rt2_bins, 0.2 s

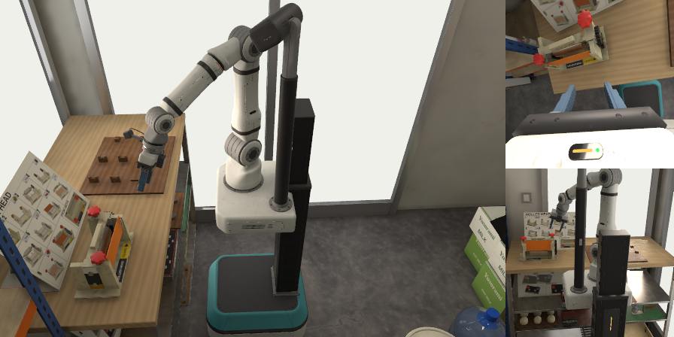R 389 243 263, 32 25 -91, -10 -95 -29, 55. Base. Camera 84 1231 1099, -4 -78 -62, -100 4 1

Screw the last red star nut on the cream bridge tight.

1 128 128 128 128 128 128 128 128 128 128
